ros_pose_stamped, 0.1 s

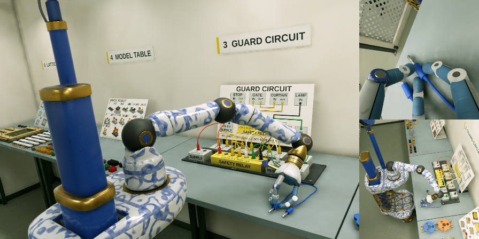R 346 -332 757, -76 11 -64, 63 -9 -77, 16, tips 0 -16 147, 14 7 147, -15 7 146. Base. Camera -554 -710 1322, 74 63 -24, 63 -77 -12
pose: {position: {x: 0.3463, y: -0.3325, z: 0.7574}, orientation: {x: -0.684, y: -0.593, z: 0.277, w: 0.322}}
gripper: {position: 0.0158}
thumb: {thumb_x: 0.0000, thumb_y: -0.0156, thumb_z: 0.1469}
index: {index_x: 0.0145, index_y: 0.0066, index_z: 0.1467}
middle: {middle_x: -0.0147, middle_y: 0.0067, middle_z: 0.1463}
base: {forward: 0.0000, left: 0.0000, turn_left: 0.000}

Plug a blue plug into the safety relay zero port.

pose: {position: {x: 0.3463, y: -0.3324, z: 0.7568}, orientation: {x: -0.684, y: -0.593, z: 0.276, w: 0.322}}
gripper: {position: 0.0075}
thumb: {thumb_x: 0.0000, thumb_y: -0.0096, thumb_z: 0.1469}
index: {index_x: 0.0110, index_y: 0.0066, index_z: 0.1468}
middle: {middle_x: -0.0124, middle_y: 0.0067, middle_z: 0.1464}
base: {forward: 0.0001, left: 0.0001, turn_left: 0.000}
